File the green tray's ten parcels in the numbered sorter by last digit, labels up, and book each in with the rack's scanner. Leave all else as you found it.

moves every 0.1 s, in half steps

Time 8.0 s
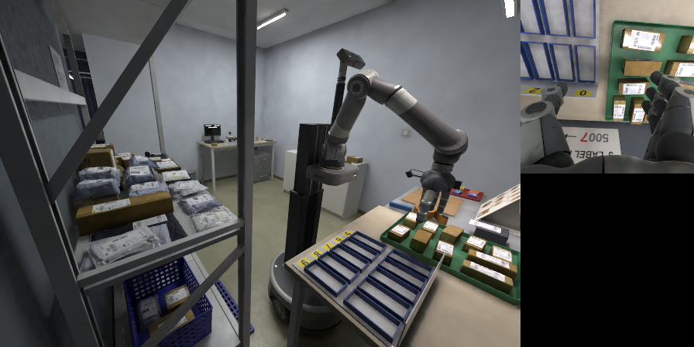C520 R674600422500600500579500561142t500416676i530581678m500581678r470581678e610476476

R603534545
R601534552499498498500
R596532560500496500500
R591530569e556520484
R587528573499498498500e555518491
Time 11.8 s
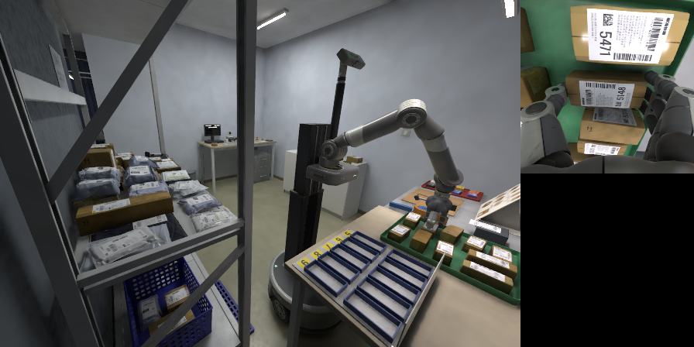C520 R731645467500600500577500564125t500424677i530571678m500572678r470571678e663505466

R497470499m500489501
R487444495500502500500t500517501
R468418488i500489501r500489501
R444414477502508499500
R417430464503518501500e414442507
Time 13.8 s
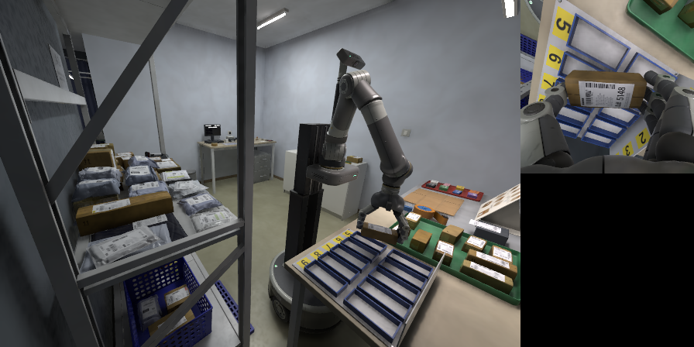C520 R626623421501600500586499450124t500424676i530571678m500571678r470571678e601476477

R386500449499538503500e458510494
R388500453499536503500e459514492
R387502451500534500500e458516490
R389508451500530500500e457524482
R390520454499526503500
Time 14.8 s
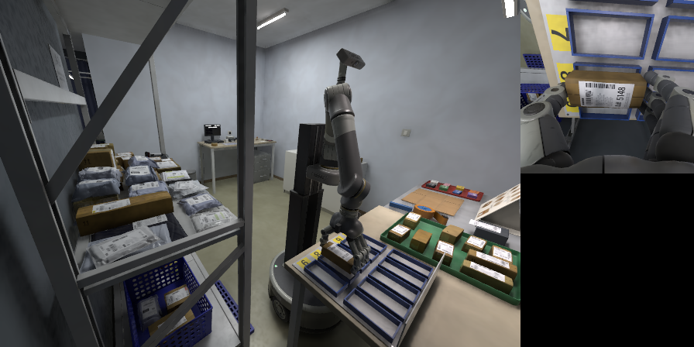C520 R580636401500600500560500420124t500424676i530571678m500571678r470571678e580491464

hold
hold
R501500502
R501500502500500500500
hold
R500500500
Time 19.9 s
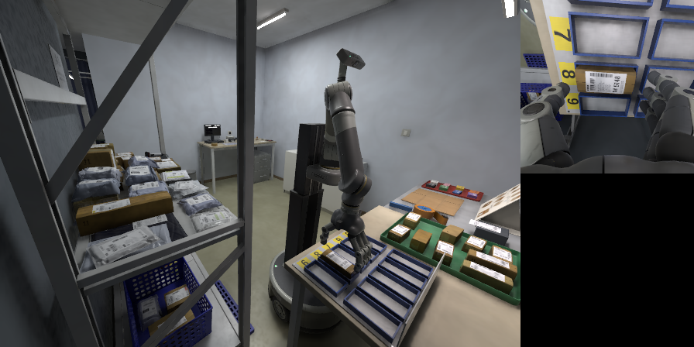C520 R581631401501600500560500420128t500423676i530574678m500574678r470574678e580489466

R540444502500506500500i500488500m500488500r500488500
R571440504500510500500t500508500i500488500m500488500r500488500
R597454501501518502500t500505500i500488500m500488500r500488500
R615472502503526501500t500505500i500488500m500488500r500488500
R621488502502530499500t500507500i500488500m500488500r500488500
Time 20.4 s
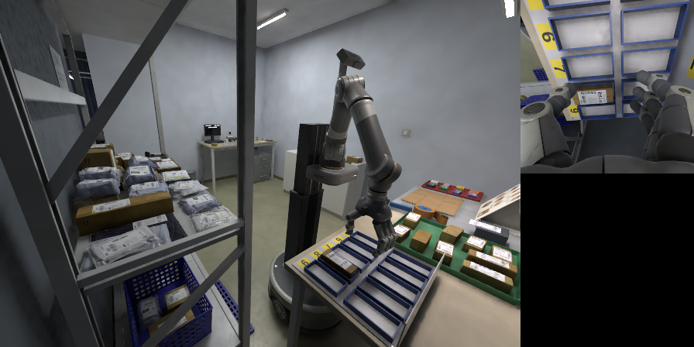C520 R606619402500600500545500411098t500434676i530556678m500555678r470556678e594481471

R621496502500534500500t500509500i500488500m500488500r500488500
R622500503500536500500t500510500i500489500m500490500r500489500
R622500503500538500500t500510500i500495500m500495500r500495500
R623500503499542498500t500510500i500496500m500496500r500496500e559506490
R622500503499544498500t500511500m500498500e557508490
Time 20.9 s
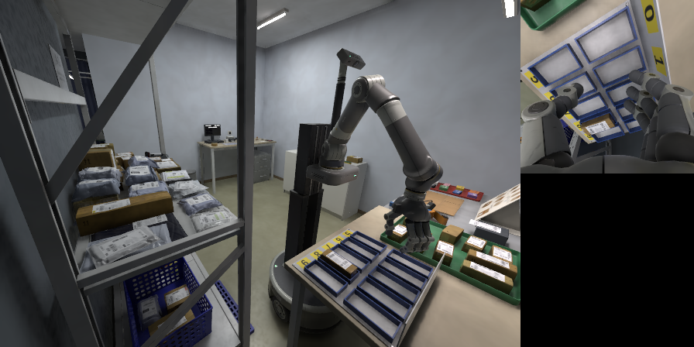C520 R636619403500600500513500401076t500445676i530545678m500545678r470545678e612481469

R620500504500544500500t500502500m500498500
R622500503500544500500t500506500i500495500m500495500r500495500
R623500503499544498500t500501500i500499500m500499500r500499500
R622500503499544498500t500507500i500497500m500497500r500497500
R619500502500544500500t500503500i500502500m500502500r500502500
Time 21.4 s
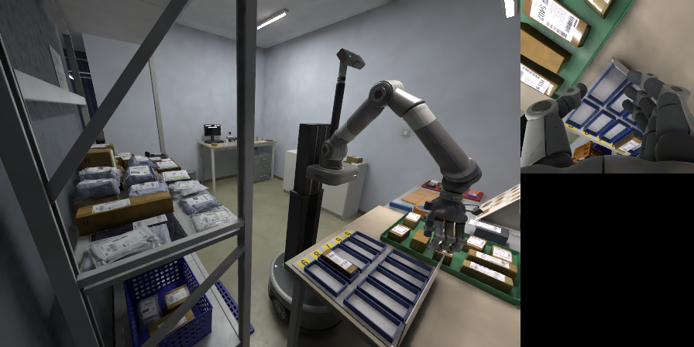C520 R674619404500600500466500406065t500453676i530541678m500541678r470541678e632485467

R622500503500542500500
R623500503499540498500
R621500502497538499500
R621500502498536501500
R622504503500532500500e566548497
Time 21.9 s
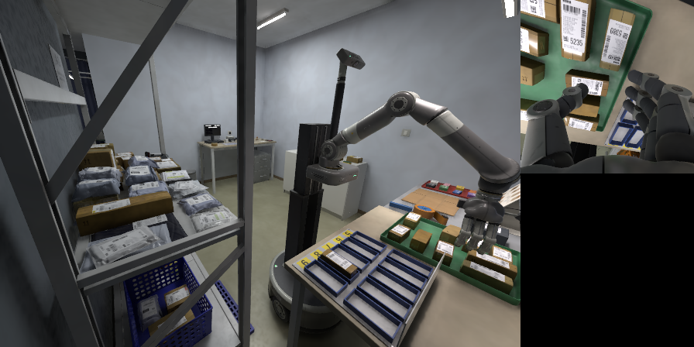C520 R705619404500600500436500424065t500454676i530543678m500543678r470543678e653495467

R619516502499528498500
R610530502499522498500
R589546503499512498500
R562556501497506499500
R530550498
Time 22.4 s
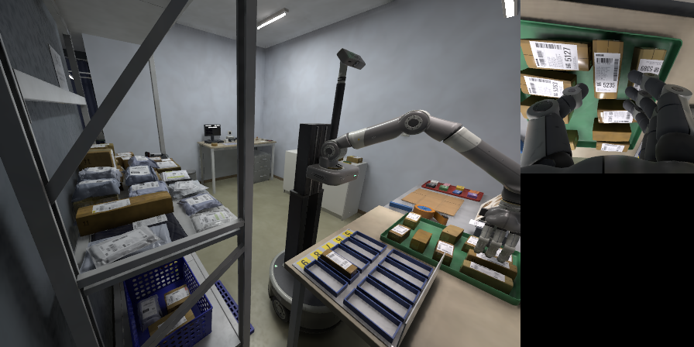C520 R733631405499600500423500437065t500454676i530543678m500543678r470543678e670513465

R508534499
R500518500
hold
hold
hold
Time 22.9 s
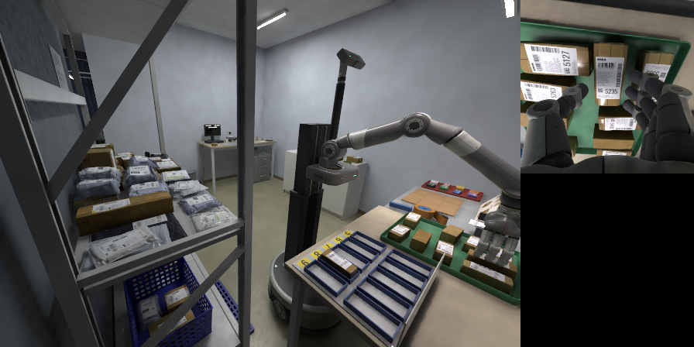C520 R733634405500600500423500436065t500454676i530543678m500543678r470543678e671516465

R497510497
R497522497
R497528499
R499526498
R497524499
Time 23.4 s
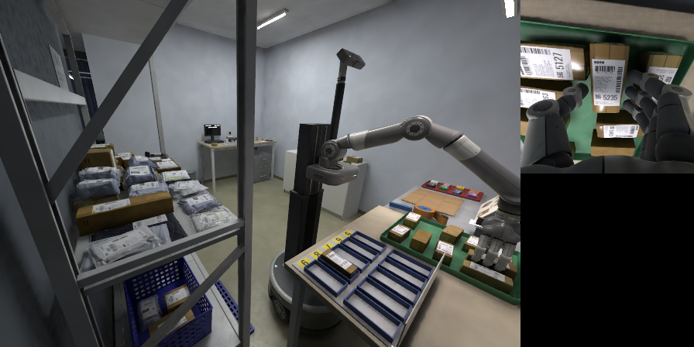C520 R733640405500600500423500436065t500454676i530543678m500543678r470543678e672519464

R498518501
R500508500
hold
hold
Rt500504500i500496500m500496500r500496500
Rt500511500i500489500m500489500r500489500
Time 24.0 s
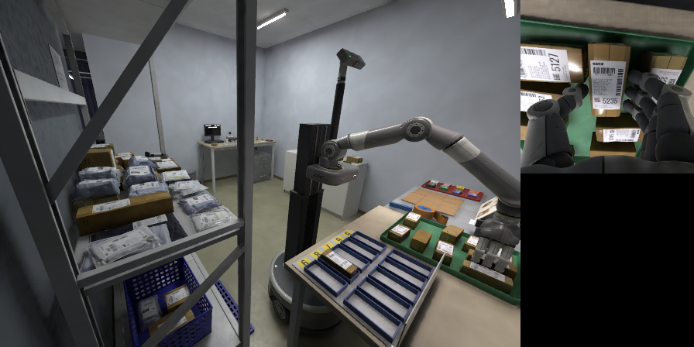C520 R733642405500600500423500436063t500456676i530541678m500541678r470541678e672520463

Rt500504500i500498500m500498500r500498500
Rt500502500i500498500m500498500r500498500
Rt500504499i500498499m500498499r500498499
Rt500511498i500494499m500494499r500494499
Rt500516496i500491498m500491498r500491498
Rt500516497
R500496500i500491498m500491498r500491498
R498480501
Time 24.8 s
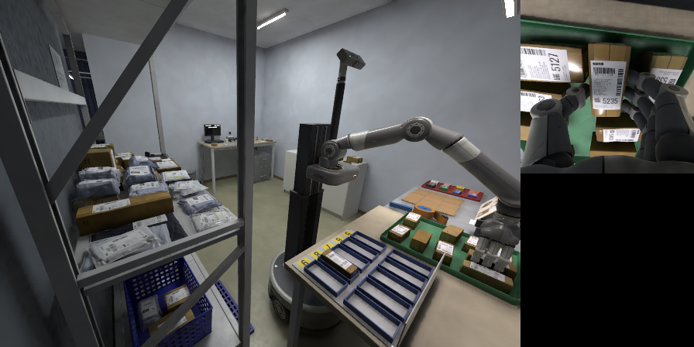C520 R733642405500600500423500436053t500461676i530537678m500537678r470537678e672520463

R493460503
R470438511i500491499m500491499
R445426520
R419436529
R401458537e435416522
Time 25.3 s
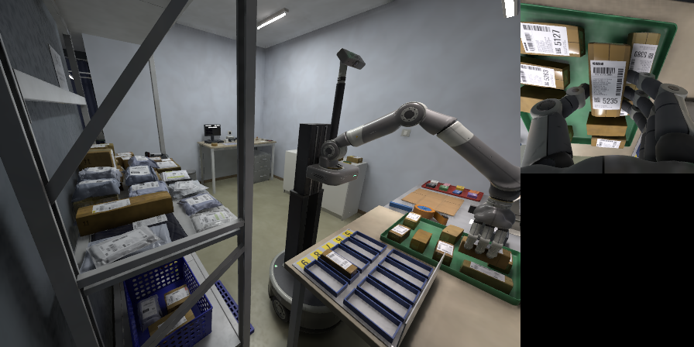C520 R721627409501600499423500436053t500460676i530537678m500537678r470537678e664502468

R391480541503502501500
R388492543
R386496544
R388498543501502502500
R387500541501504502500
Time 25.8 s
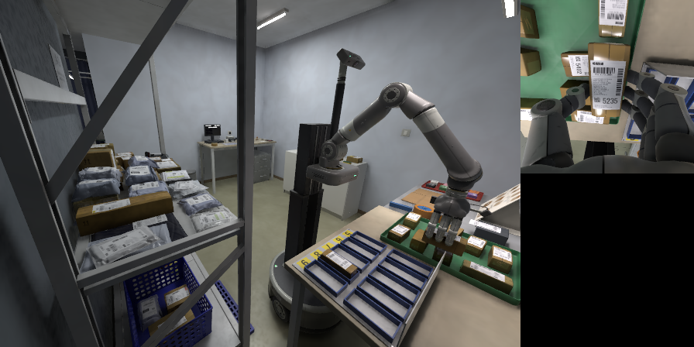C520 R690624421501600499422500437053t500460676i530537678m500537678r470537678e646484475

R387500541
R388498543503502501500
R388498543
R387500541501502502500
R388502543
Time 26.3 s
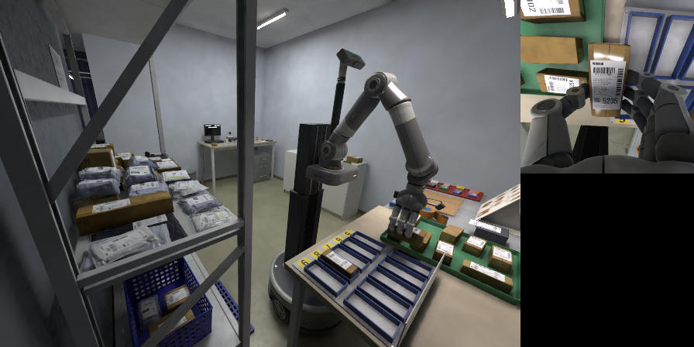C520 R658624432501600500421500439053t500460676i530537678m500537678r470537678e631474483

R390506542501502502500
R395514539
R410526533
R431536526e471506478
R461536515
